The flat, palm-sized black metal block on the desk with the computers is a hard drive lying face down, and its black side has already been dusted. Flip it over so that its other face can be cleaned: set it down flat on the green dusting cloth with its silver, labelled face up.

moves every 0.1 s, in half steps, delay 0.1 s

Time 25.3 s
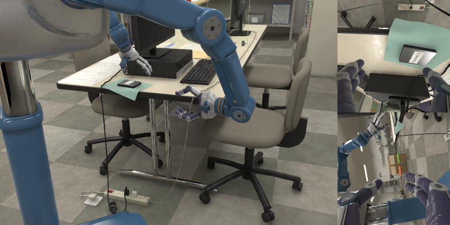C523 R506610533415509552504599489046t500468645i512531647m488531647e516534480 L458613646524586545408505539120t500569645i512432647m488432646e399493627

L506474467
L498484484
hold
hold
L489494503
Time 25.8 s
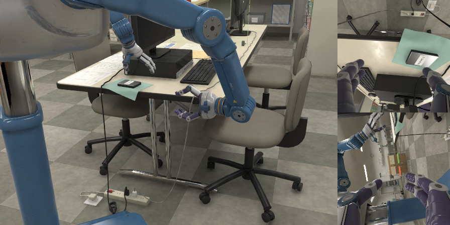C523 R506610533415509552504599489046t500468645i512531647m488531647e516534480 L462608638522588543407505537120t500569645i512432647m488432646e405488626

hold
hold
hold
L489496503
hold
hold
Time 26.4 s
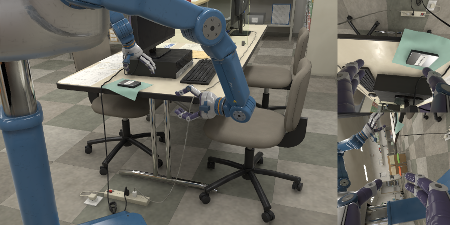C523 R506610533415509552504599489046t500468645i512531647m488531647e516534480 L462608638523588543408506538120t500569645i512432647m488432646e405488626

hold
hold
hold
hold
hold
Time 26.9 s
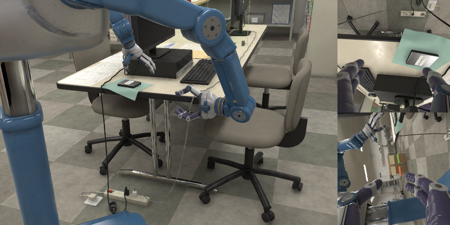C523 R506610533415509552504599489046t500468645i512531647m488531647e516534480 L462609638523588543408506538120t500569645i512432647m488432646e406488626

hold
hold
hold
hold
hold
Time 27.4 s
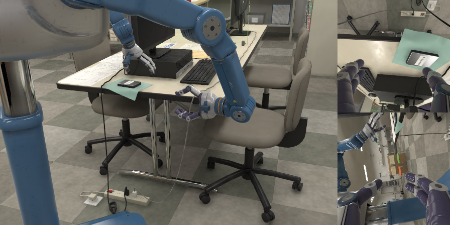C523 R506610533415509552504599489046t500468645i512531647m488531647e516534480 L462609638523588543408506538120t500569645i512432647m488432646e406488626

done
